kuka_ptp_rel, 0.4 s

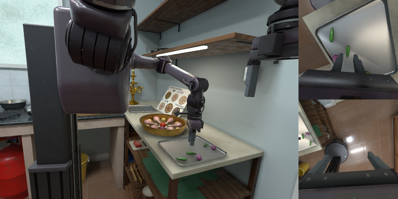R joints -13 139 28 114 -73 45 139, 421 -293 373, 0 0 -100, 0 -100 0, 110. L joints 90 28 -109 97 -71 -2 144, 459 103 75, 0 1 -100, 26 97 0, 29. Torso joints 779. Base. Camera 120 -542 410, 17 97 -19, 99 -16 5

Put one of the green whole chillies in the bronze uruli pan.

R: PTP_REL {A1 0.00, A2 -0.04, A3 -0.08, A4 -0.04, A5 0.00, A6 -0.02, A7 -0.10}
L: PTP_REL {A1 -0.57, A2 -0.90, A3 -0.06, A4 -1.08, A5 0.29, A6 -0.19, A7 -0.13}
